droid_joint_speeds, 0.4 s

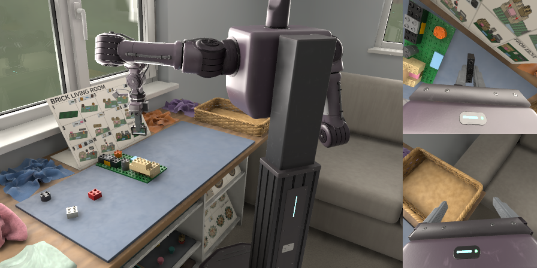R joints -22 4 10 135 -2 -72 12, 450 -314 157, 65 -18 -74, -26 -96 1, 110. L joints 104 72 -121 103 -72 0 5, 427 386 115, 0 0 -100, 91 -42 0, 15. Torso joints 731. Base. Camera -902 640 683, 85 -35 -41, -37 -93 3

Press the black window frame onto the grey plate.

[0.01, 0.00, 0.00, -0.01, 0.00, 0.00, 0.00, 0.00, 0.10, 0.88, 0.06, 0.02, -0.22, -0.19, -1.50, 1.00, 0.000, 0.000, 0.000, 0.000]
